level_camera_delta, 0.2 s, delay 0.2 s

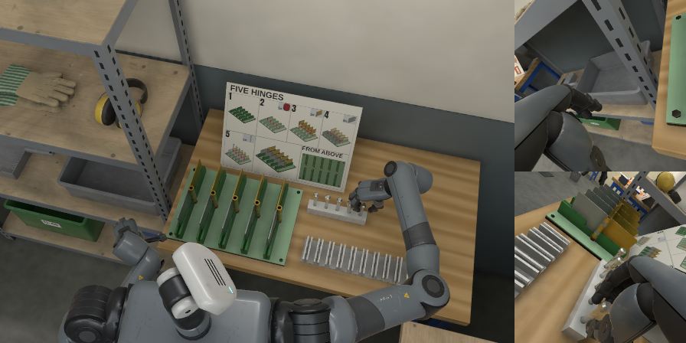R 280 1445 711, 0 100 0, -96 0 27, 20, tips 16 29 123, 25 66 124, 6 65 125, -13 40 67. L -409 1480 626, 0 100 0, 48 0 -88, 96, tips 17 13 122, 29 -106 123, 6 -107 125, -18 -107 121. Base. Camera 1537, -3 86 50, 100 3 0

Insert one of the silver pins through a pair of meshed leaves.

R500500500500500500488t500506501i500495501m500491500r500500500 B500500500
